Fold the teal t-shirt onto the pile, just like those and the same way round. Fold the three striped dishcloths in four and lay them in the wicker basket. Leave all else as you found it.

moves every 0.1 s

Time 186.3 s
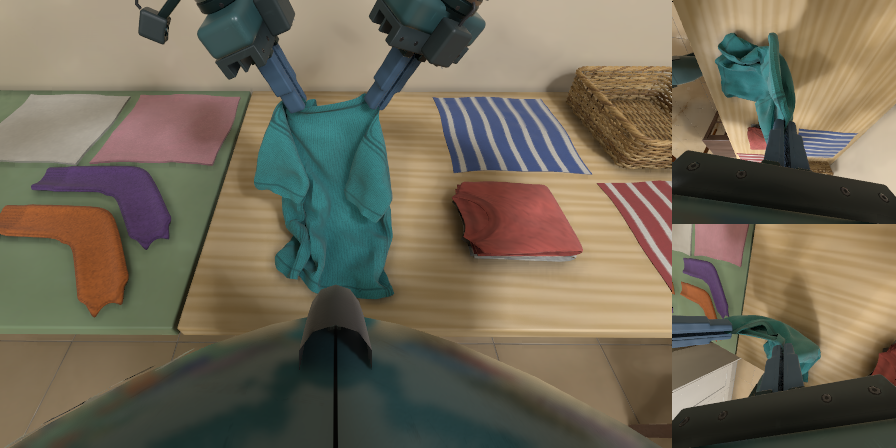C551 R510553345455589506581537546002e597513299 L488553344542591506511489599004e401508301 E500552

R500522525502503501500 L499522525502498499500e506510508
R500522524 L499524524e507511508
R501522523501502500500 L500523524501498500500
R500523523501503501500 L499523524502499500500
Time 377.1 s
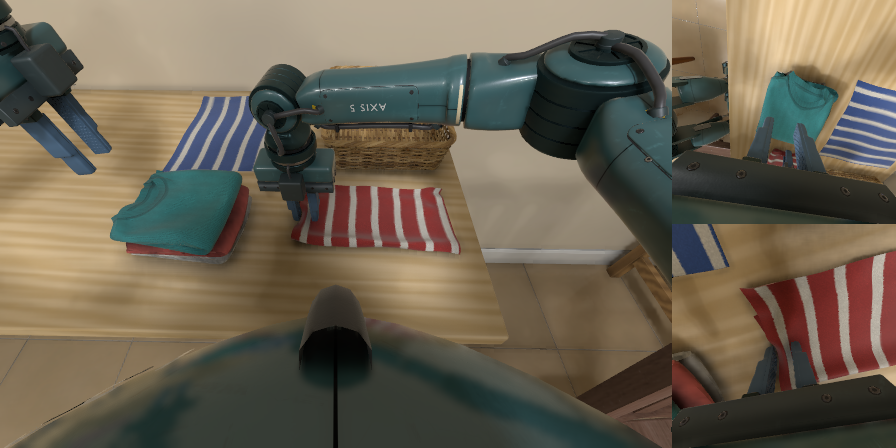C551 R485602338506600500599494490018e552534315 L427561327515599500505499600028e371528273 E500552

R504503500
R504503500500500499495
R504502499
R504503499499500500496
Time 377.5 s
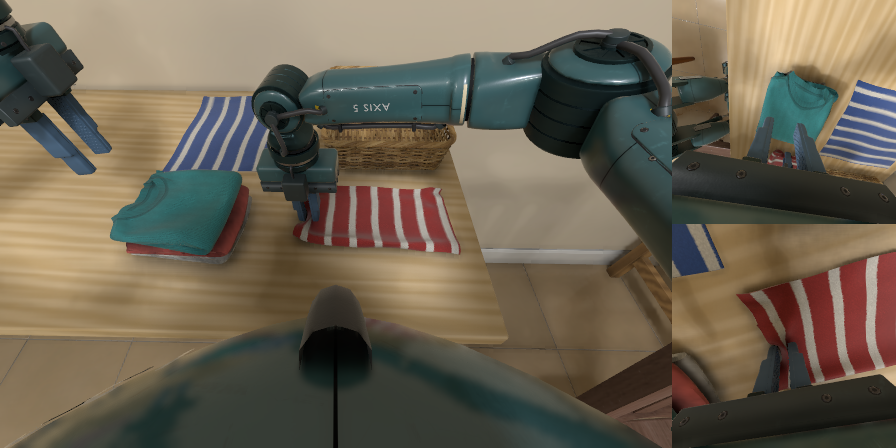C551 R487602338507600500599493490009e553534315 L427561327515599500505499600028e371528273 E500552

R504503499
R503503500500500500497
R504503500
R503503500
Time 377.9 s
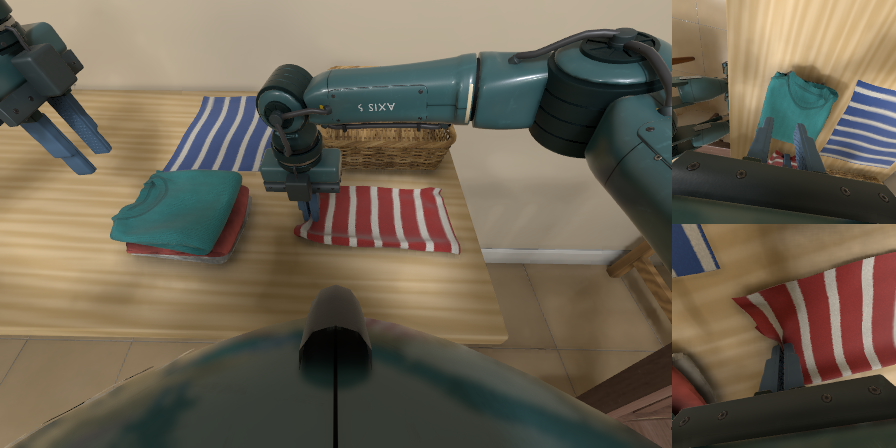C551 R488602338507600500599493490003e555534315 L427561327515599500505499600028e371528273 E500552

hold
R502502500
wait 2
R501503499
hold
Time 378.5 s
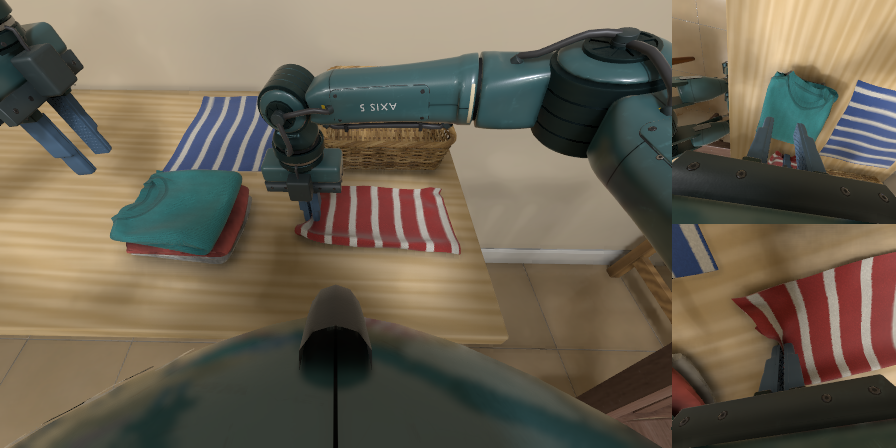C551 R488602338507600500599493490003e555534315 L427561327515599500505499600028e371528273 E500552

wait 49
R500497500500500500500
R501492500500500501500
R503485500500500502500
R505478499499500503500
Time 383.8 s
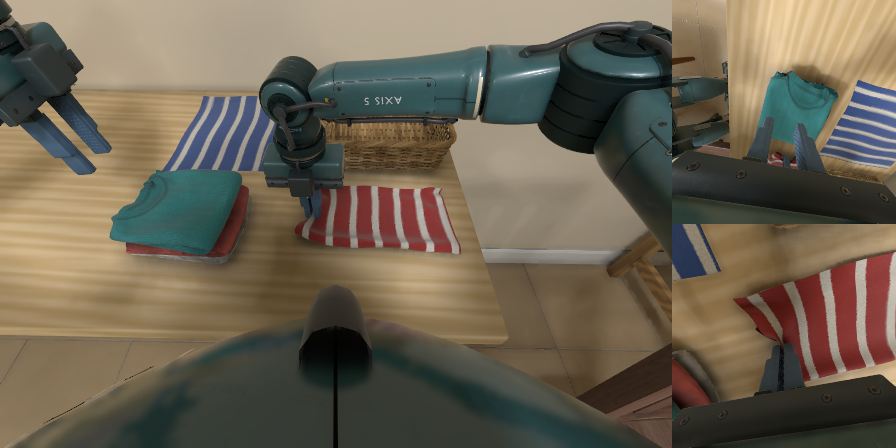C551 R489599338505600500599495490003e557532315 L427561327515599500505499600028e371528273 E500552

R508474500500500503500
R512474500500499503500
R515474499500499503500
R518476499500500503500
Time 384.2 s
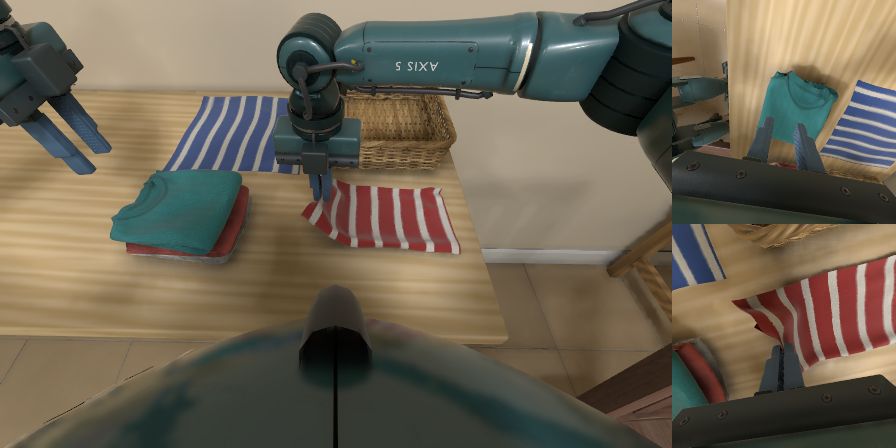C551 R493588338501600500600499491003e565527314 L427561327515599500505499600028e371528273 E500552

R521478499500500503500
R524481499499500503500
R526484499499500503500
R527487498500499503500
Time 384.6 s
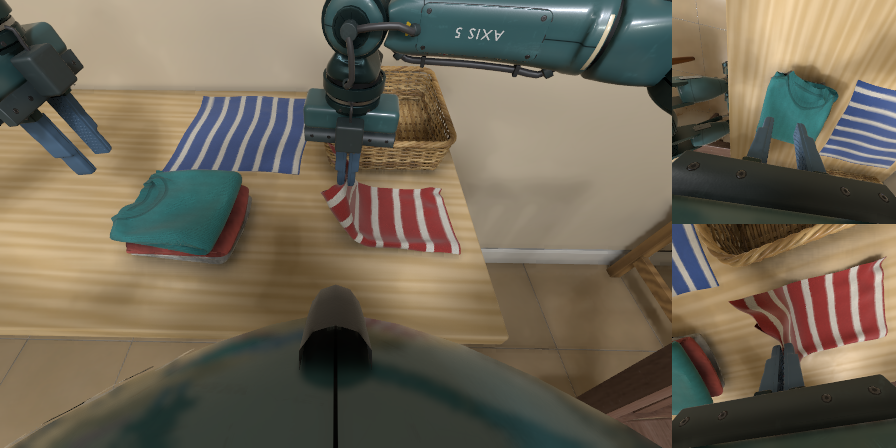C551 R503579337496600500599504491003e576524311 L427561327515599500505499600028e371528273 E500552

R528491498500499503500
R527493499500500503500
R517497500500500502500
R506499500
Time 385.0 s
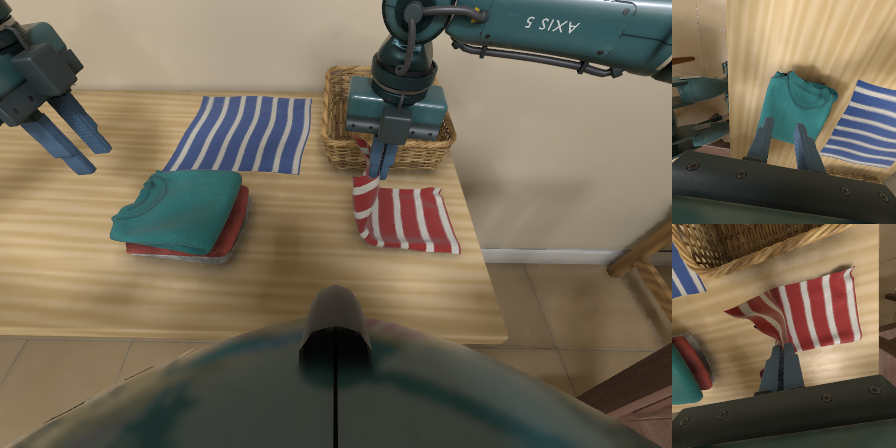C551 R513576337491600500599509492003e587524307 L427560327515599500505499600028e371528273 E500552

hold
hold
hold
hold
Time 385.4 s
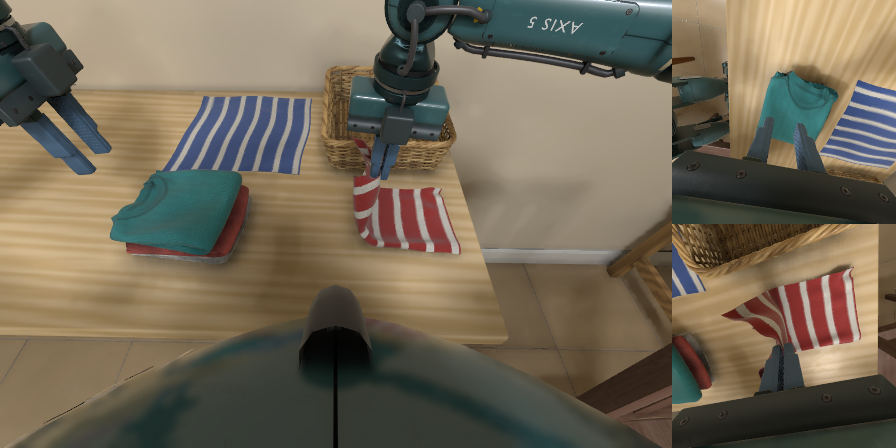C551 R514576337492600500599508492003e588524307 L427561327515599500505499600028e371528273 E500552

hold
hold
hold
hold
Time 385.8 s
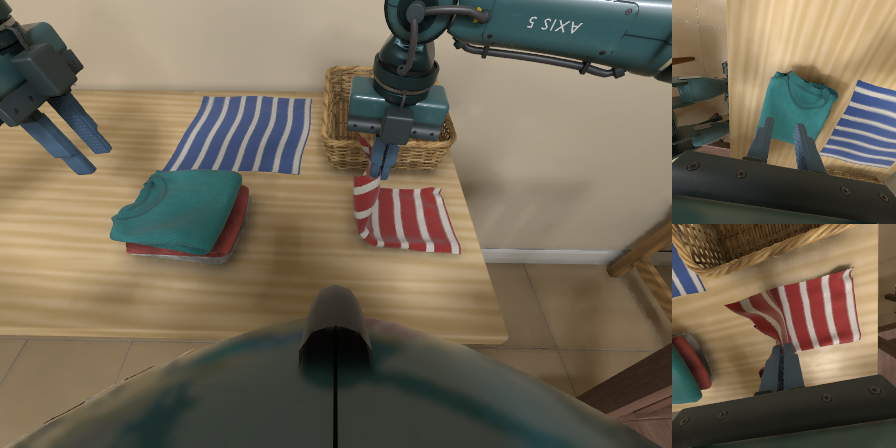C551 R514576337492600500599508492003e588524307 L427561327515599500505499600028e371528273 E500552

hold
hold
hold
hold
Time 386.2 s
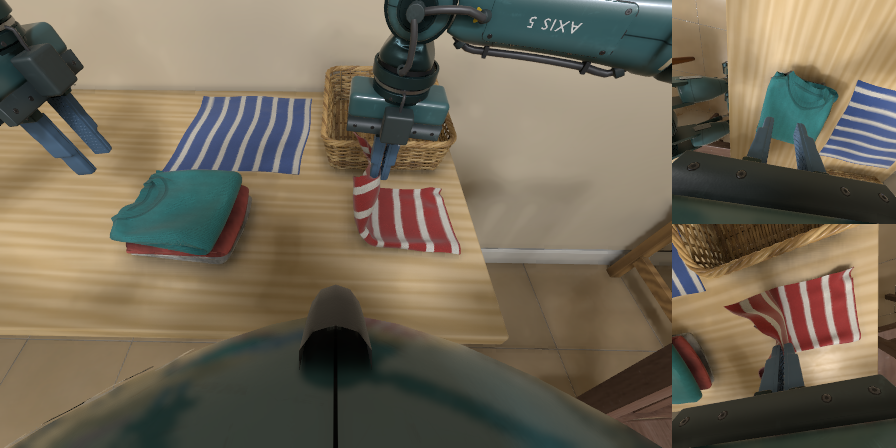C551 R514576337492600500599508492003e588524307 L427561327515599500505499600028e371528273 E500552

hold
R502500500
R513501499500500502500
R524502499500500503500
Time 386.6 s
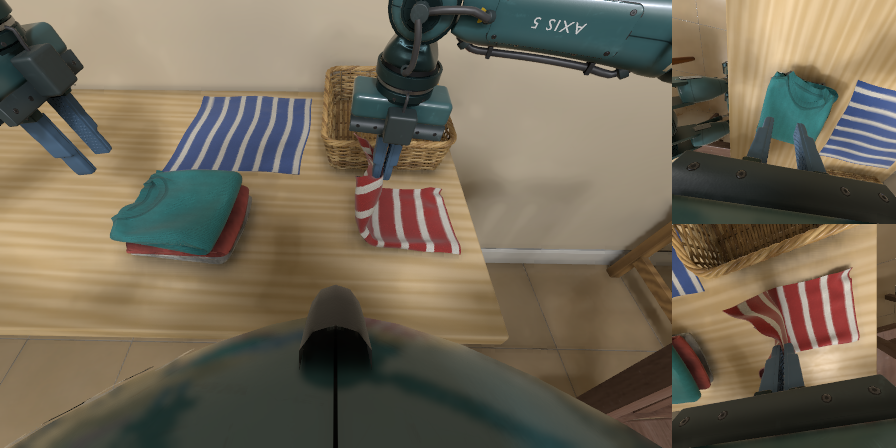C551 R516577336491600500599509492003e590524306 L427561327515599500505499600028e371528273 E500552

R529504499500500503500
R528507498499499503500
R526511498499499503500
R525514499500500504500
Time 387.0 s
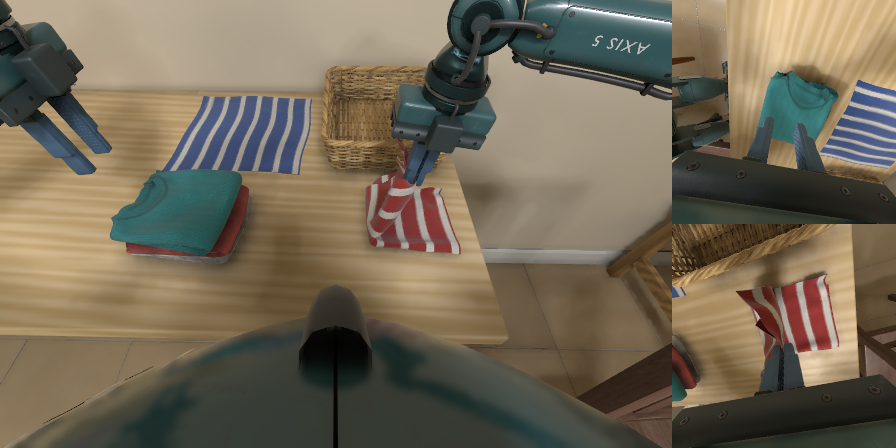C551 R527579336486599500599514492003e601527300 L427561327515599500505499600028e371528273 E500552

R523518499500500503500e521508484
R520520499500500503500
R517523499500499503500
R514525499500499503500
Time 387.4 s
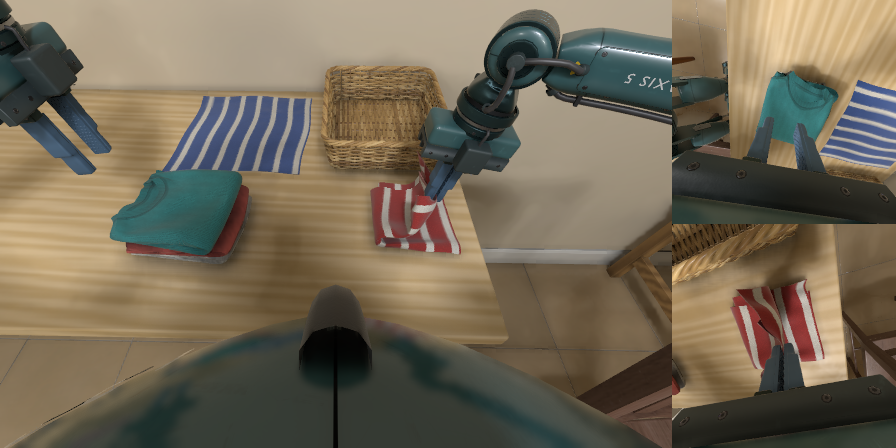C551 R536588335481598500598519493003e609532293 L427561327515599500505499600028e371528273 E500552

R510524499500500503500
R506523499500500503500
R504519500500500502500
R502513500500500502500
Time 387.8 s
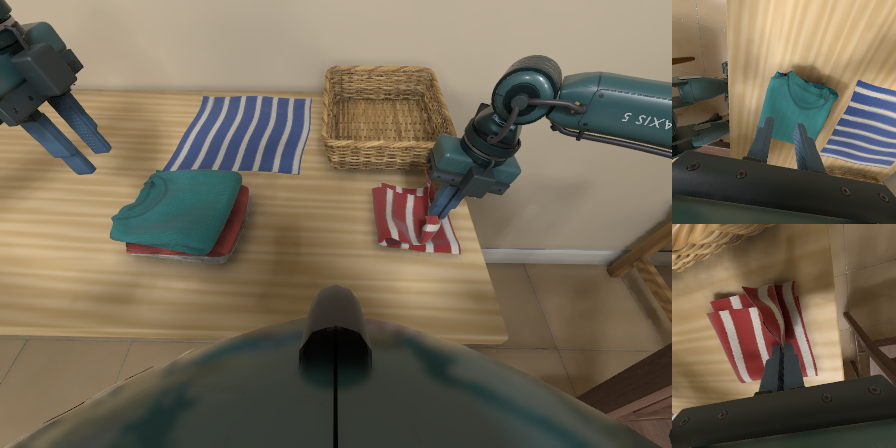C551 R539597335477597500597523493003e612536290 L427560327515599500505499600028e371528273 E500552

R500506500
hold
R500500500
hold
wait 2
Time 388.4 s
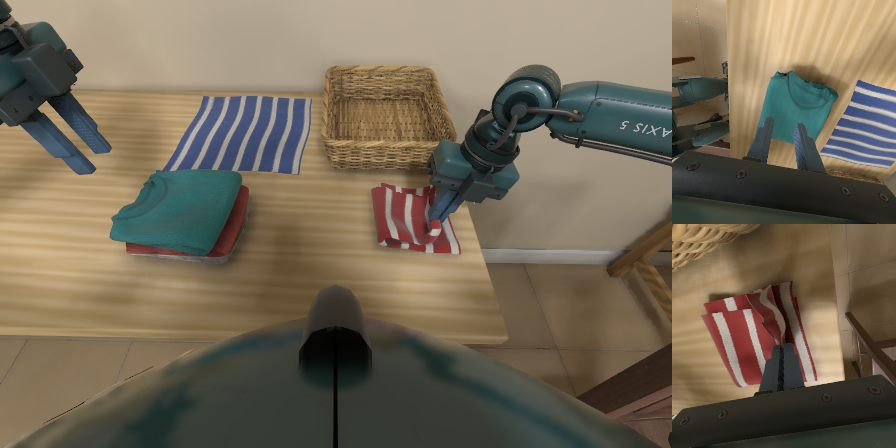C551 R539599335476597500597524493003e612537290 L427560327515599500505499600028e371528273 E500552

R502500500501500494508
R504500500501500489515
R504500500
R504501499500500497513
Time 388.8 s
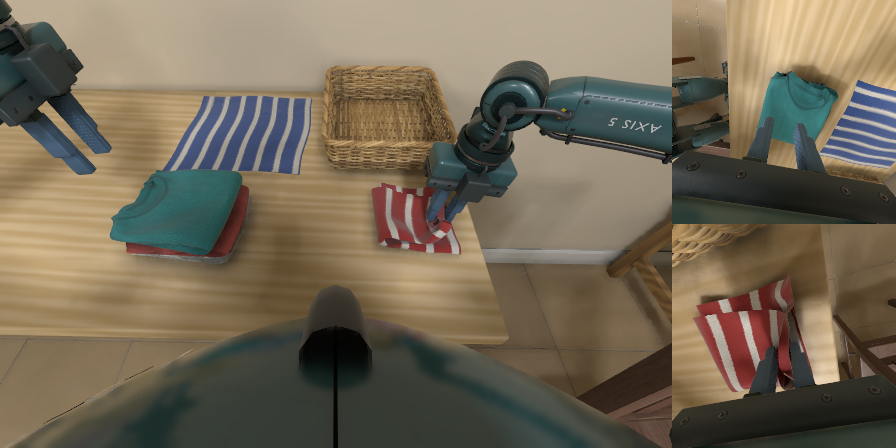C551 R541599335486599500599514493023e610536292 L427561327515599500505499600028e371528273 E500552

R505501499
R505501499
R506500499
R507500498
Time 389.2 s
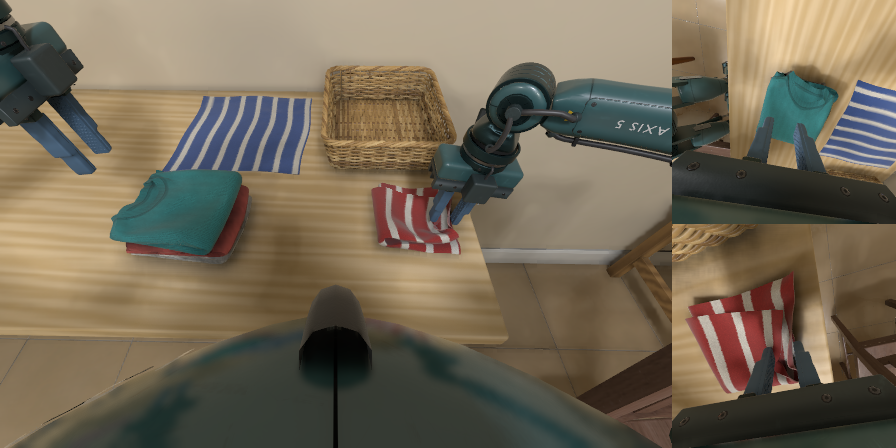C551 R543599334486599500599514493026e611536291 L427561327515599500505499600028e371528273 E500552

R508500498
R509500498
R509500498
R509500498
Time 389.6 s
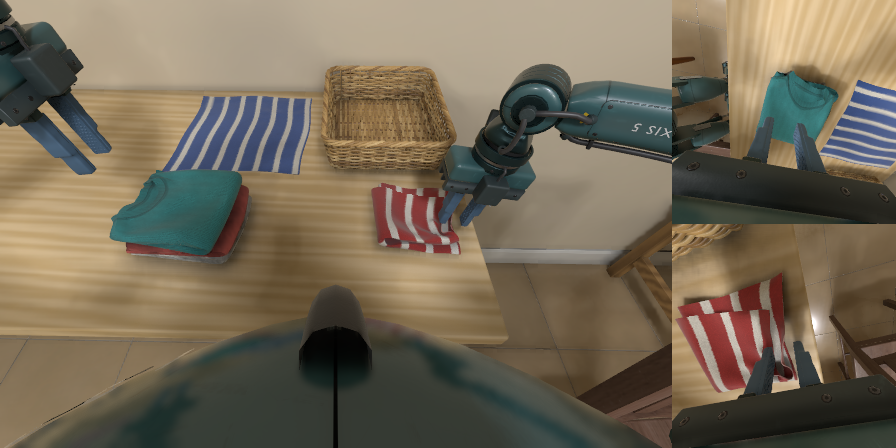C551 R547599333486599500599514493026e614536288 L427560327515599500505499600028e371528273 E500552

R508500498
R508500498
R508496498
R508492498
